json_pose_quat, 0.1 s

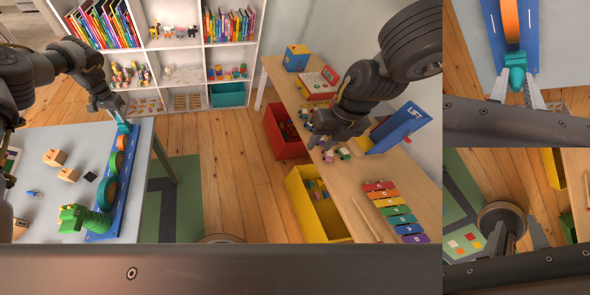R 401 -283 232, 0 1 -100, -7 -100 -1, 36. L 646 447 97, 0 0 -100, 21 98 0, 24. Base. Head 0 55. Camera 121 -1 624, 57 0 -82, 0 -100 0
{"right": {"position": [0.401, -0.283, 0.232], "rotation": [0.003, -0.999, 0.035, 0.001], "gripper": 0.036}, "left": {"position": [0.646, 0.447, 0.097], "rotation": [0.001, -0.107, -0.994, 0.001], "gripper": 0.024}, "base": [0.000, 0.000, 0.000], "head": [-0.001, 0.960]}

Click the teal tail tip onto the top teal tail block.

{"right": {"position": [0.402, -0.283, 0.232]}, "left": {"position": [0.646, 0.447, 0.087], "rotation": [0.002, -0.108, -0.994, 0.003], "gripper": 0.000}, "head": [-0.002, 0.960]}
